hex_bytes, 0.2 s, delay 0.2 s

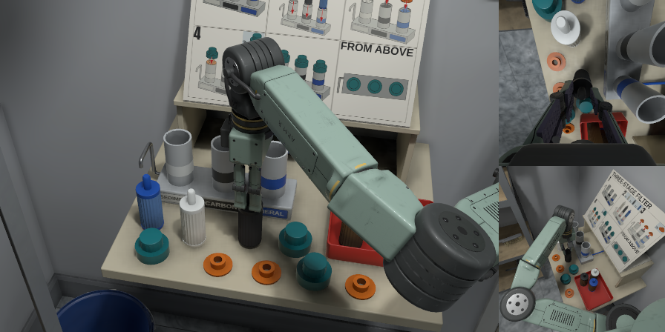R 12 669 718, 0 100 0, 25 0 97, 29. Base. Camera 791, 1 65 76, 100 -1 0

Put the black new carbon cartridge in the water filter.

800800800800800800EBF800800800
